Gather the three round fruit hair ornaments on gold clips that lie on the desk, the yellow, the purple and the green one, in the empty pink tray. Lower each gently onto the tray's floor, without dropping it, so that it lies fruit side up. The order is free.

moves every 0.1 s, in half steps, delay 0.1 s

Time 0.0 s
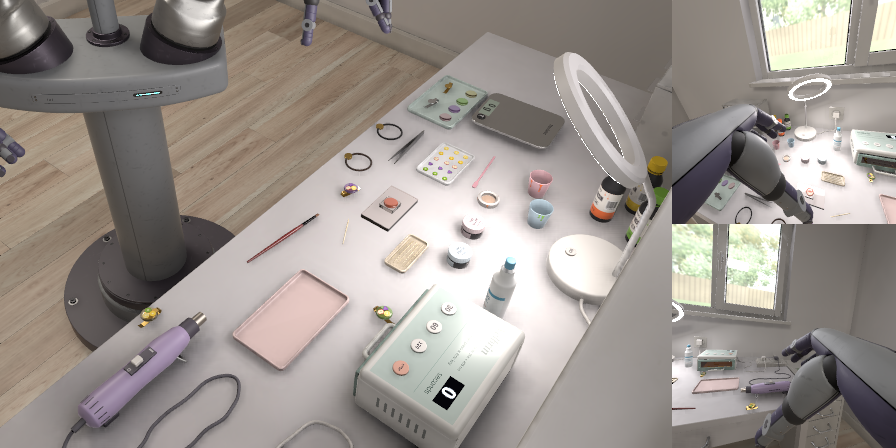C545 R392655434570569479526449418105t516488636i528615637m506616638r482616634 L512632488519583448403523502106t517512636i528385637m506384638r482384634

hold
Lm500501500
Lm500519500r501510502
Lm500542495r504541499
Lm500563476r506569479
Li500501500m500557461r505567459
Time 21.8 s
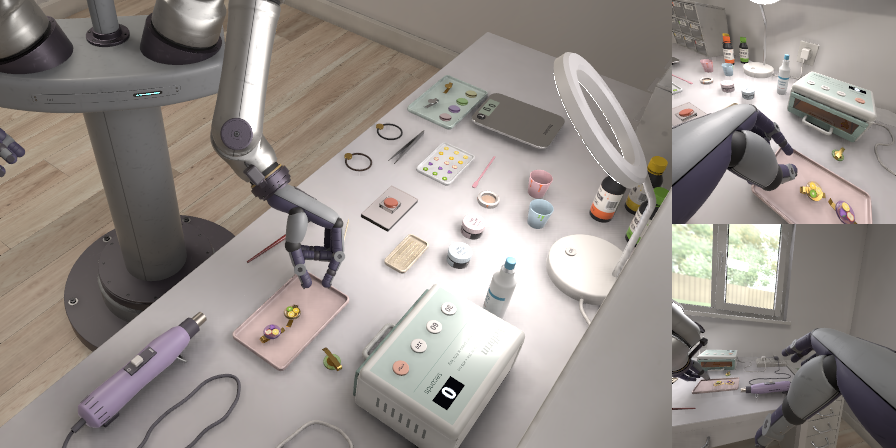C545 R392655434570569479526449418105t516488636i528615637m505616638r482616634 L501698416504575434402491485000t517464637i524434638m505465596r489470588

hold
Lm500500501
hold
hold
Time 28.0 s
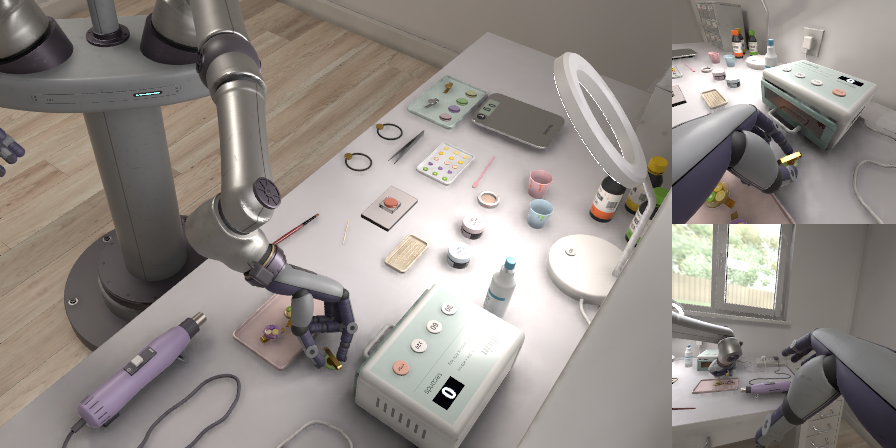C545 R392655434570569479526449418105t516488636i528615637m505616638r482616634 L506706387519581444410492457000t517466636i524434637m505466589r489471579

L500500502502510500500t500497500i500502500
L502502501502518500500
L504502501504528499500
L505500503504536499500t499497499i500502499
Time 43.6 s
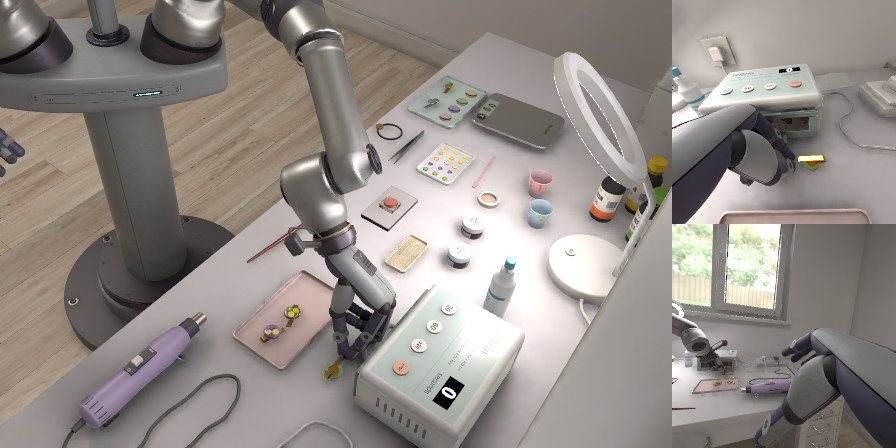C545 R392655434570569479526449418105t516488636i528615637m505616638r482616634 L514706388480590461407495535000t517457636i523445638m506466591r489471579

L493500489t499497499
L494500491
L492500494
L495500495
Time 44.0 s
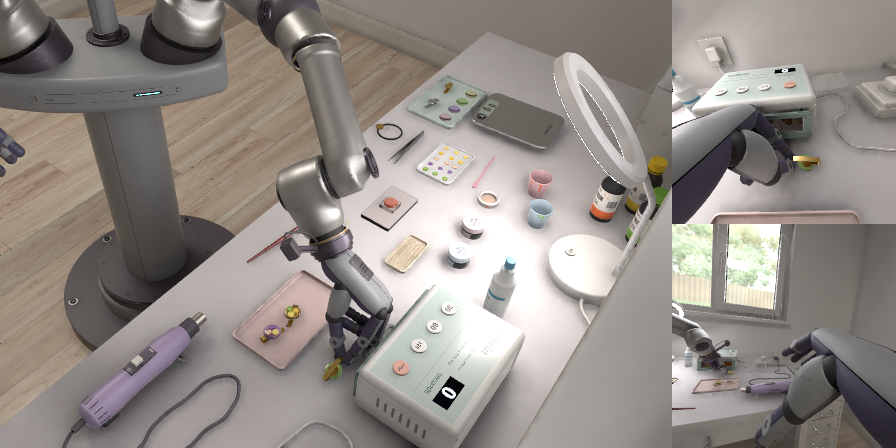C545 R392655434570569479526449418105t516488636i528615637m506616638r482616634 L512706386480590461407495535000t517457636i523445638m505466591r489471579

L497500495
L497498497
L497496497
L497492497498500500500
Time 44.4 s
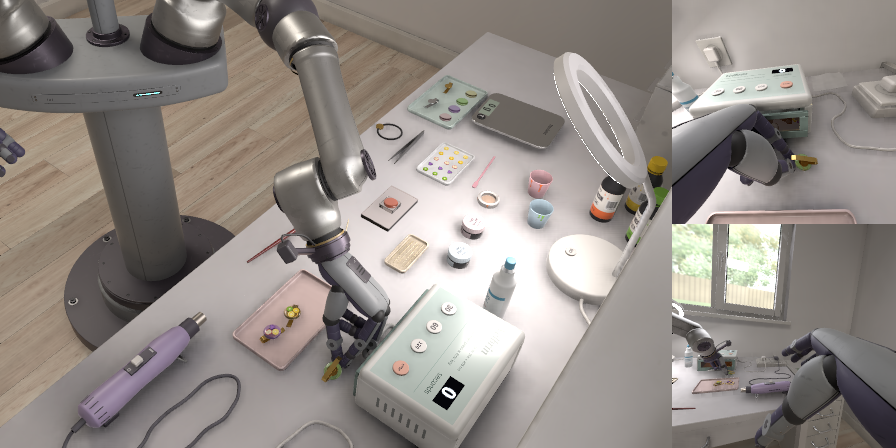C545 R392655434570569479526449418105t516488636i528615637m506616638r482616634 L511706386480590461407495535000t517457636i523445638m506466591r489471579

L497490495t499496499i500503499
L494486493496500501500t499492497i499507497m500501497r500500499
L492486492497500503500t500489497i499510496m500501495r500500496
L492484492497500503500r500501495
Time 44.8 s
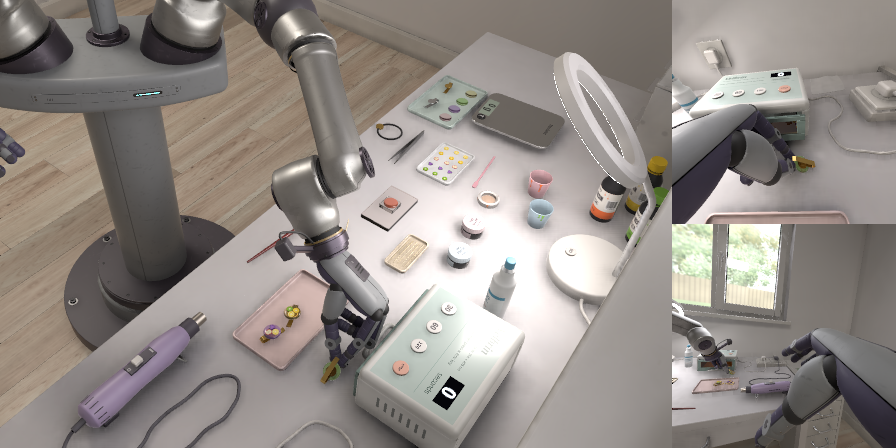C545 R392655434570569479526449418105t516488636i528615637m506616638r482616634 L510703384480589459407495536000t517456636i523445638m505466591r489471578

L491486490i499510496r500501495
L489488488496500501500m500501495r500501496
L489490486497500503500r500500497
L488492484m500501495
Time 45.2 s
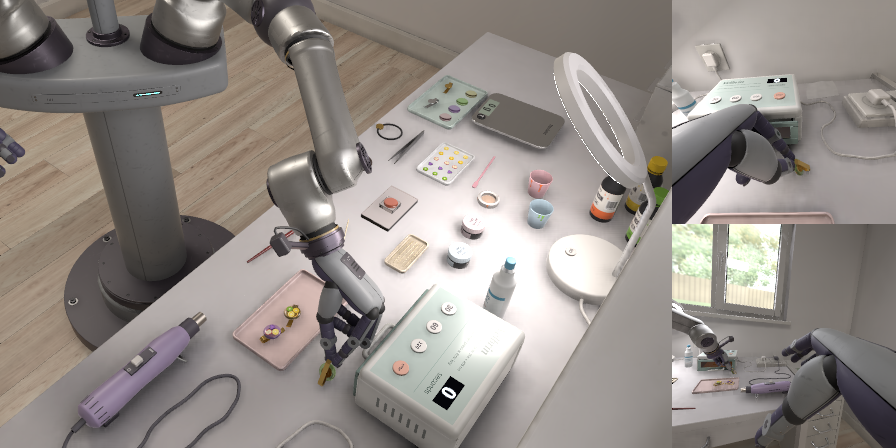C545 R392655434570569479526449418105t516488636i528615637m505616638r482616634 L508700382478588457407494536000t517456637i523446638m506466589r489472572

L486494483498500500500m500501495
L484496483496500501500m500501495
L486498483496500501500t501490497m500501495
L486502483497500503500m500501495
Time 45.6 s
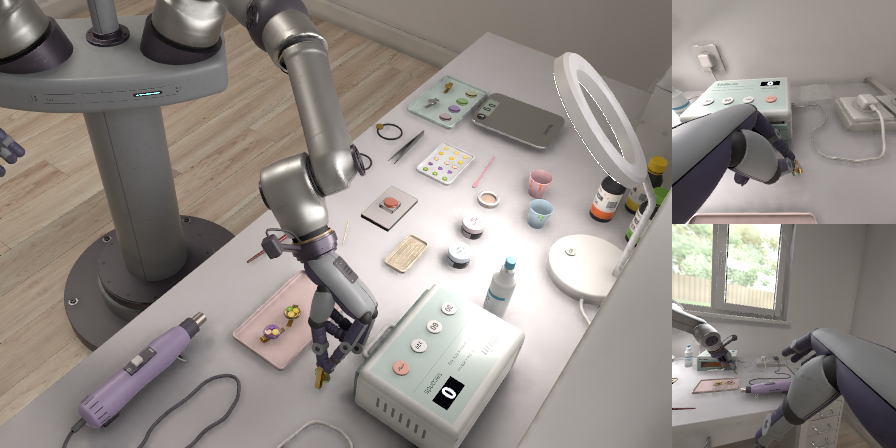C545 R392655434570569479526449418105t516488636i528615637m506616638r482616634 L505699378477586455407494536000t517456636i523446638m505466587r489472571

L486502483497500503500t500494498i499509497m500501495
L488502484m500501497r500500502
L489504486496500501500i499507497m500501499r500500503
L492500494496498501500t500497499i500501499m500501502r500500505
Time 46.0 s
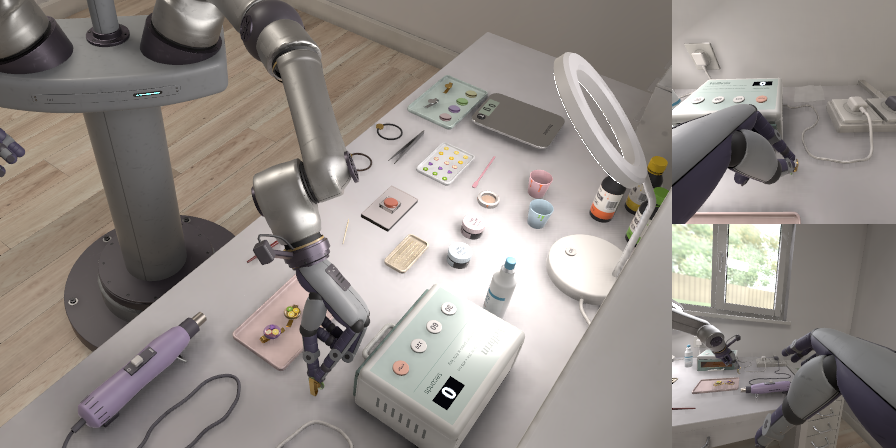C545 R392655434570569479526449418105t516488636i528615637m506616638r482616634 L502699374476585453407493536000t517457637i523447638m505467585r489472572

L495496503497494503500t500509500i501487502m500500506r500499509
L498496511495490503500t499521500i502475501m500497507r500499512
L499496515493486504500t499522500i502480499m500496508r500498510
L498498517493484504500i502483498m500497509r500498507
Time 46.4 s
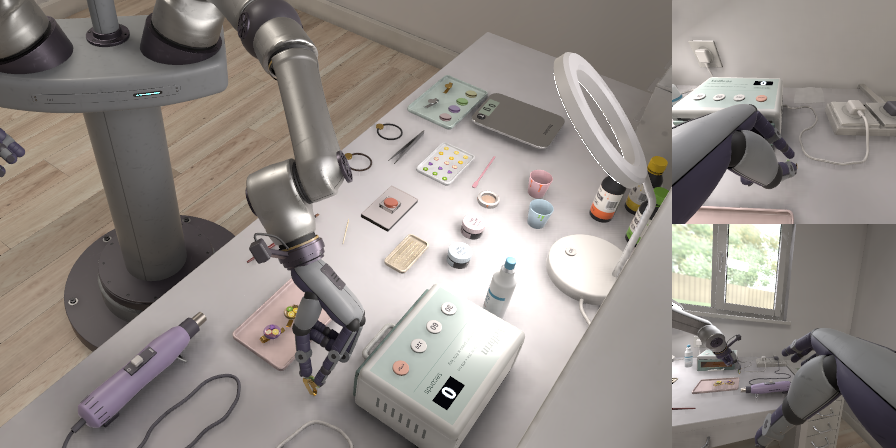C545 R392655434570569479526449418105t516488636i528615637m505616638r482616634 L501698375477583449405493531007t516470637i524429640m505466591r489471584

L498496517490484502500i501492499
L498500517490484502500
L498502517493484504500
L498504517493482504500
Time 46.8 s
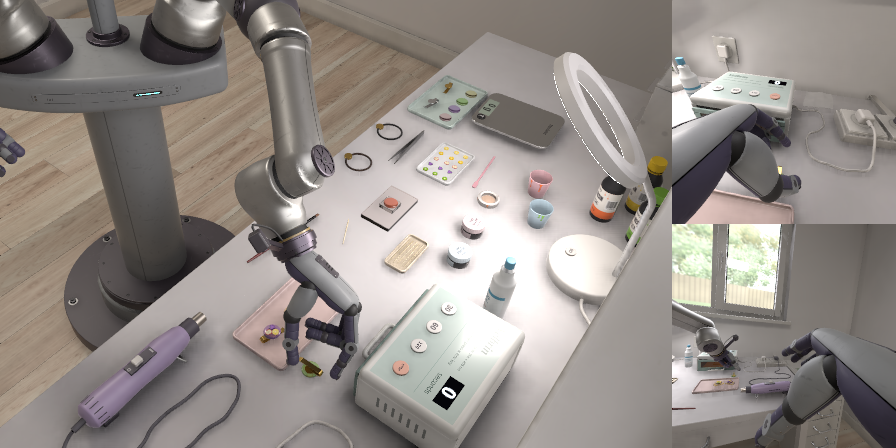C545 R392655434570569479526449418105t516488636i528615637m506616638r482616634 L501698379482578441402492520023t516480637i525418638m506464598r489469588

L500502516493482504500
L498502511495488503500
L499502504
hold
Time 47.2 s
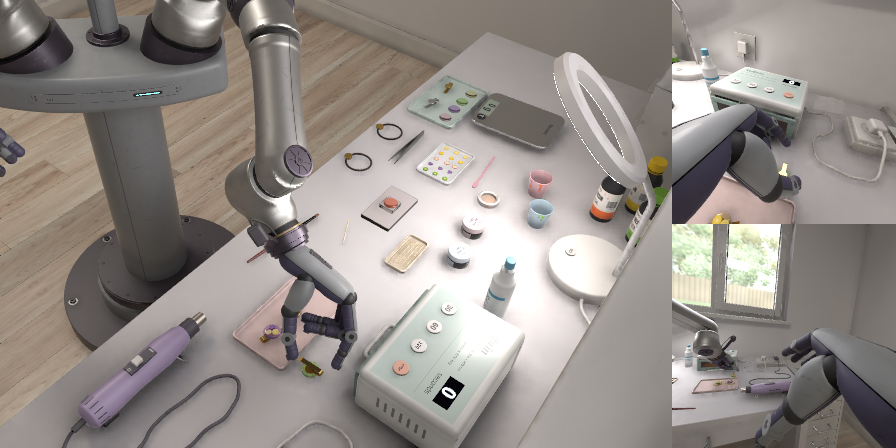C545 R392655434570569479526449418105t516488636i528615637m505616638r482616634 L501698381486575435401491510023t516480637i525418638m505464598r489469588

hold
hold
hold
L499500502502496500500t501497500i500503499
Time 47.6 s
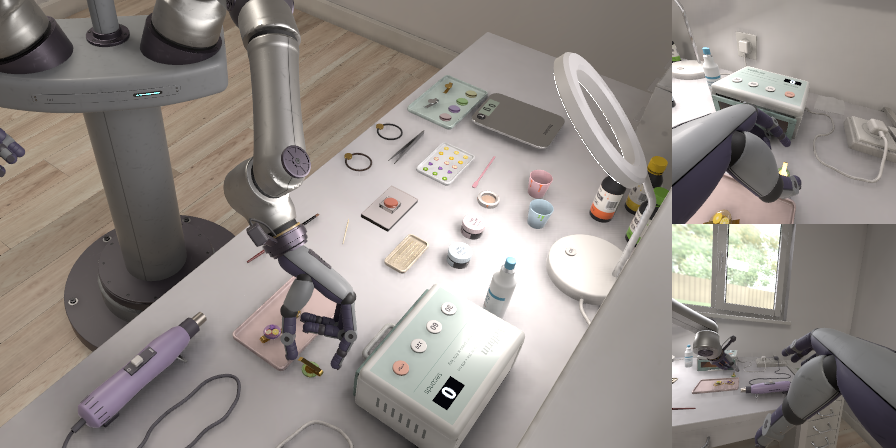C545 R392655434570569479526449418105t516488636i528615637m505616638r482616634 L501698381487575435401491510023t516480637i525418638m505464598r489469588

L495500505502490500500t501493500i500508499m500501497r500501497
L494500508502484500500t500498500i500502500m500500501r500500499
L492502510504480501500m500500501r500500501
L488502511504474501500
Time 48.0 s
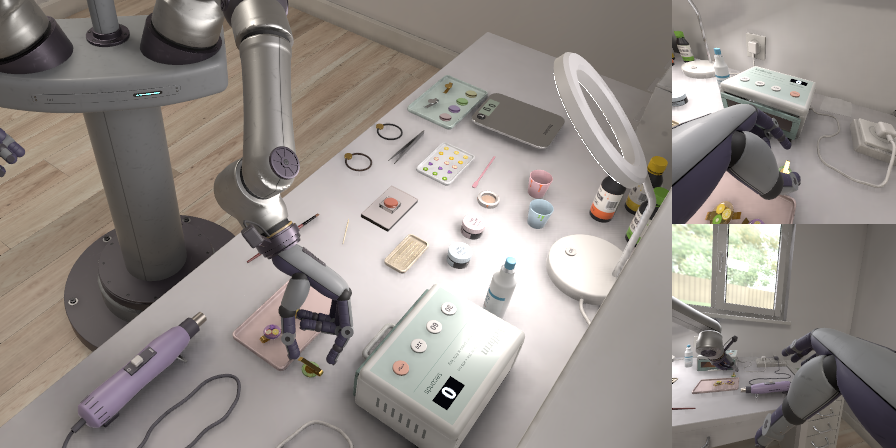C545 R392655434570569479526449418105t516488636i528615637m505616638r482616634 L500698383494577436400491499018t517477637i525422638m506464598r489470587

L487502513504470501500
L485502514506468499500i500499500
L487504513506468501500
L486504511504472501500
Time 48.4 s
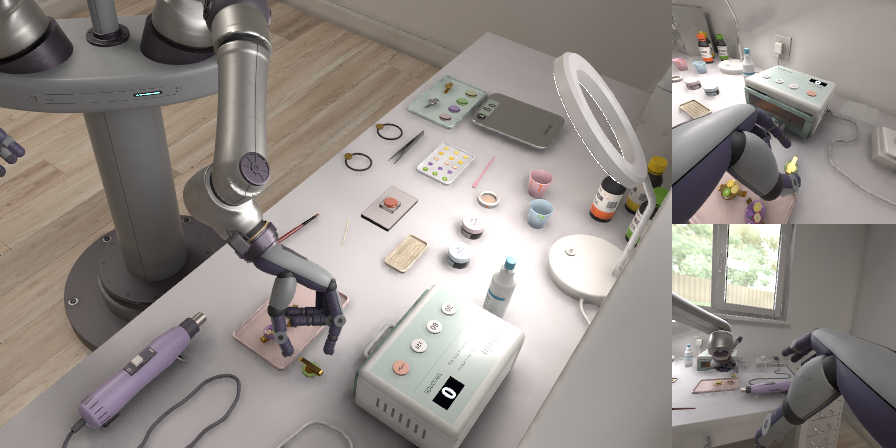C545 R392655434570569479526449418105t516488636i528615637m506616638r482616634 L498699386508579439403491476019t516478637i525420638m506464598r489470588

L490506511504474499500
L492504508504480499500
L495502505504488501500
L497502503502494500500
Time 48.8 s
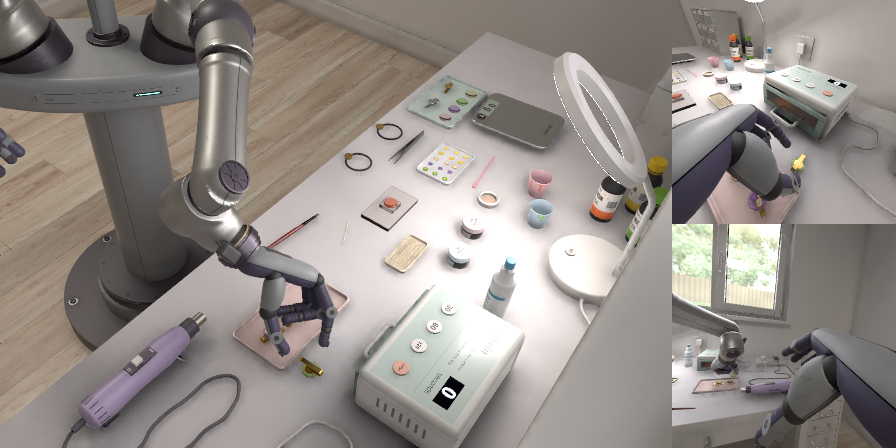C545 R392655434570569479526449418105t516488636i528615637m505616638r482616634 L496699388517581443408492461019t516478637i525420638m506464598r489470588

L498502500500498500500
hold
hold
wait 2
L508510490500502498500t500498500i500502500
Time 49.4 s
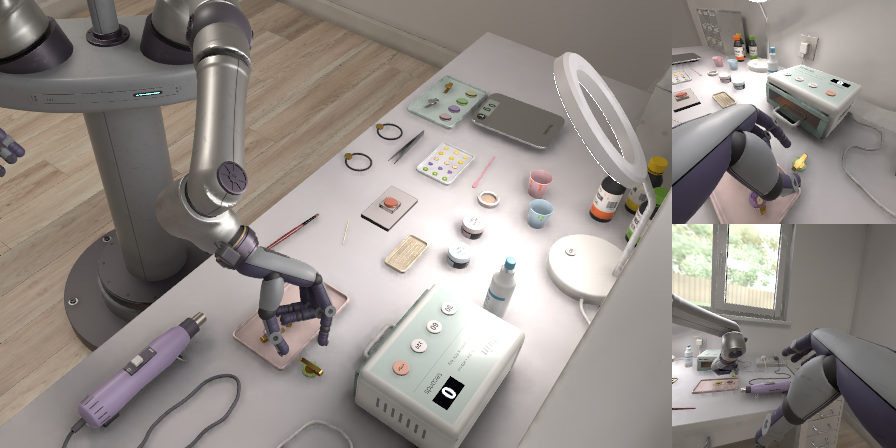C545 R392655434570569479526449418105t516488636i528615637m506616638r482616634 L496700388517581443409492460019t516478637i525420638m506464598r489470588

L516522482498504499500t500494499i499506499m500501497r500500497
L516528482498504500500t500500501i500501500m500499500r500499500
L511522485498504500500t500497500i500503500m500500499r500500499
L505518488t500500501i500500501m500499502r500500501
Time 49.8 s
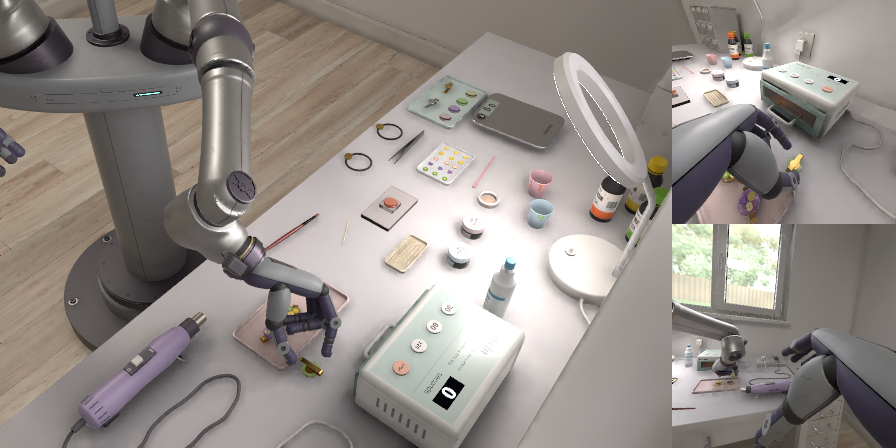C545 R392655434570569479526449418105t516488636i528615637m506616638r482616634 L499704385516580442408492463015t516475637i525423638m506464597r489469587

L503514493t500496499i500503499m500500501
L499508496t500501500i500499500
Lt500501500
hold
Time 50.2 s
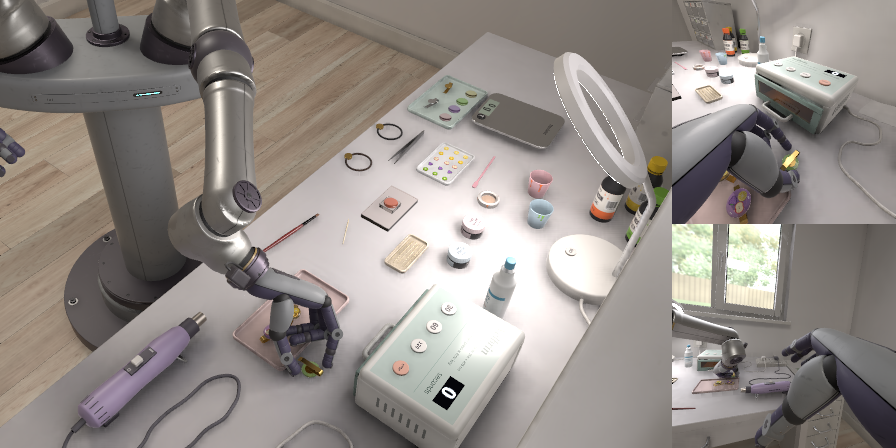C545 R392655434570569479526449418105t516488636i528615637m506616638r482616634 L499706383516580442407492463013t517473637i525425638m505464598r489469588

hold
Lt500495500i500505500
Li499510500
Lt500495500i500505500
Lt499495500i499505500
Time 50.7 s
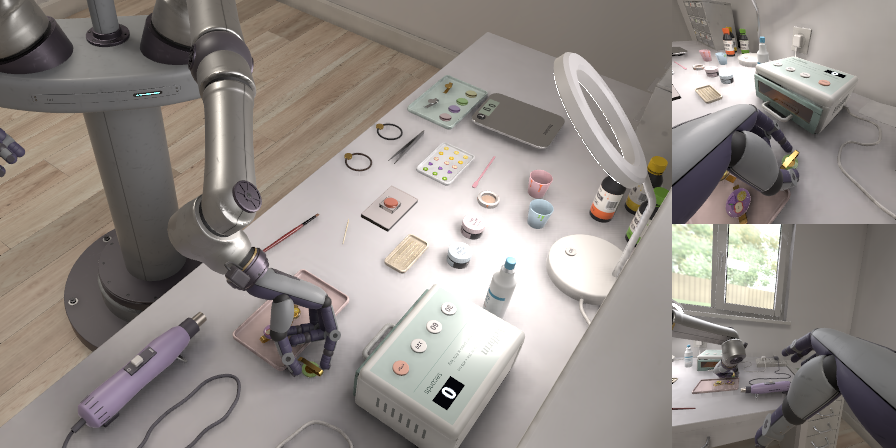C545 R392655434570569479526449418105t516488636i528615637m505616638r482616634 L499706383516580442407492463006t517470637i524431638m505464598r489469588

Lt499496500
Lt499498500i500501500
Lt500496499i500504499m500501498r500501498
Lm500502495r500501495
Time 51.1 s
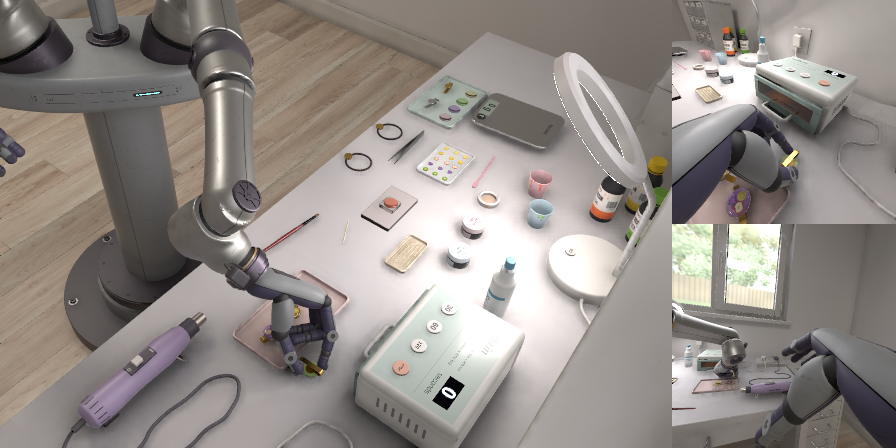C545 R392655434570569479526449418105t516488636i528615637m505616638r482616634 L499706383516580442407492463002t517467637i524433638m505464598r489470588

Lt500496499i500505499m500502495r500502495
Lm500502495r500501495
Lt500496499m500501495r500501496
Lr500500497
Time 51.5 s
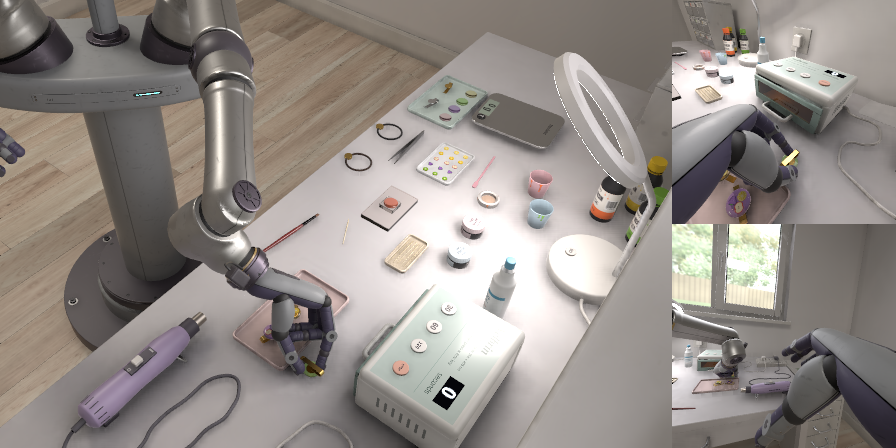C545 R392655434570569479526449418105t516488636i528615637m505616638r482616634 L499706383516580442407492463000t517466637i524436638m506466591r489471581

Lr500500498
L502502500502504500500
L504502499502510500500
L506502499502516500500
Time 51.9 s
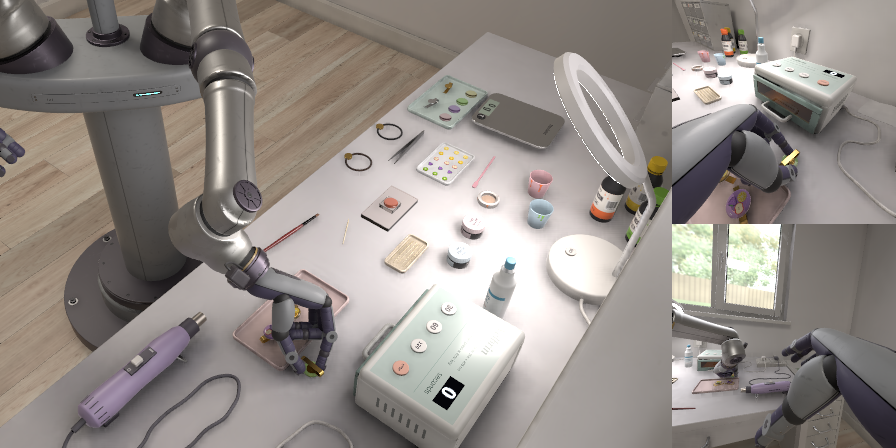C545 R392655434570569479526449418105t516488636i528615637m506616638r482616634 L499706383514580442406492466000t517465636i524436638m506466589r489471579

L508502498502524500500
L510500500502530500500
L513500501504534499500
L513500501504536499500
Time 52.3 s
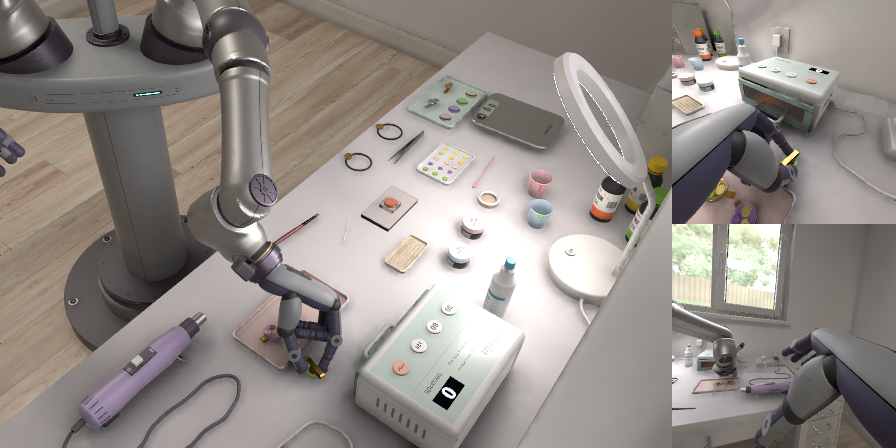C545 R392655434570569479526449418105t516488636i528615637m506616638r482616634 L501706383502581442401493487000t517465636i524436638m505466589r489471579

L511500502502534500500
L511502504502534500500
L511502504504536499500
L513500503504534499500t499498500
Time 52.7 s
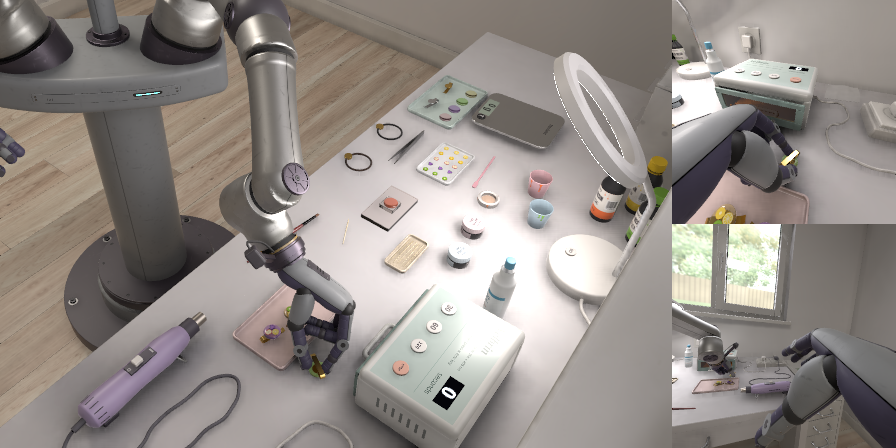C545 R392655434570569479526449418105t516488636i528615637m505616638r482616634 L503706384487582445401494513000t517465636i524436638m506466589r489471579

L511502502504532499500
L509502502502528500500
L507502503502520500500t499498500i500501500m500500501r500500501
L504502501500512500500t500499500
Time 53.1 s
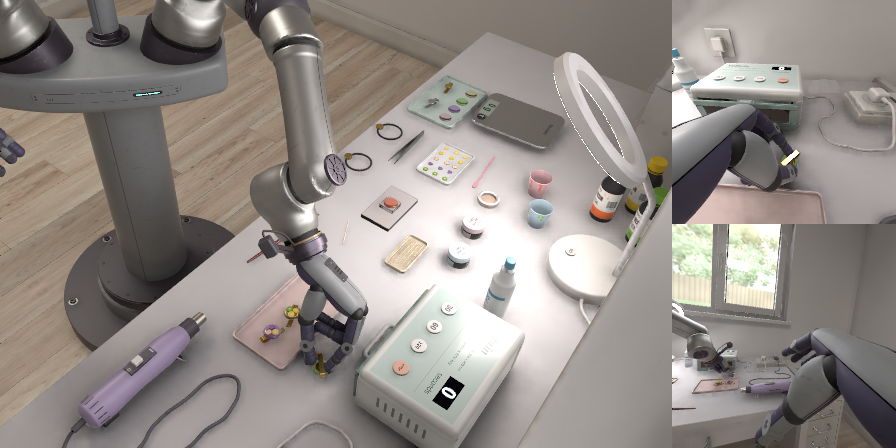C545 R392655434570569479526449418105t516488636i528615637m506616638r482616634 L504706384477584450406494533000t517465637i524437638m506466590r489471579

Lt500500499i500499500m500500499r500500499
Lt500501500m500500499r500500499
Lt499502500i500498500
Lt499503500i500497500
